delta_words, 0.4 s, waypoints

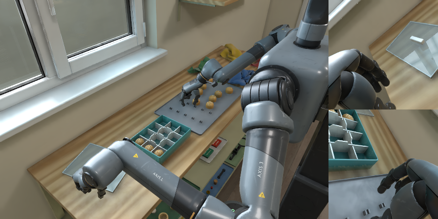R 121 705 1026, -2 100 1, -100 -2 -4, 25, tips 17 18 124, 26 75 125, 6 43 75, -13 40 66. L -222 633 446, 0 100 0, 77 0 -64, 29, tips 17 -24 123, 26 -70 125, 6 -70 124, -13 -40 67. Base. Camera 801, -1 59 81, 100 1 0

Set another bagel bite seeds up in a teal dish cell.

R right 118 down 9 away 105 ccw 3 tipright 1 close 1t500499500i500500500m500500500r500500500 L right 0 tipaway 0 close 1t500500500i500500499m500500500r500500500 B500500500
